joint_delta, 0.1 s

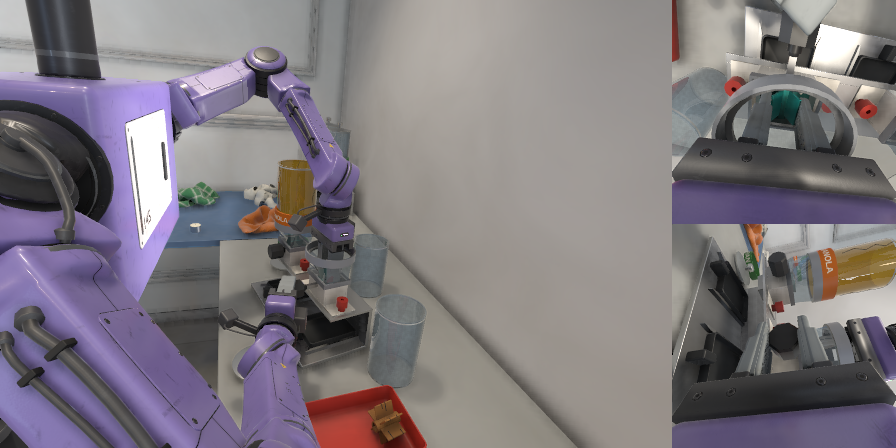R joints 51 36 73 111 83 -28 -113, 333 112 140, 24 97 0, 0 0 100, 33. L joints 120 34 46 118 -60 -66 105, 422 134 165, 1 1 -100, -28 96 0, 30. Torso joints 778. Base. Camera 253 -525 538, 24 90 -36, 97 -22 8

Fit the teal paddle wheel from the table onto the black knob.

R507493501488496500515467 L499501501500505499498470 B500500500
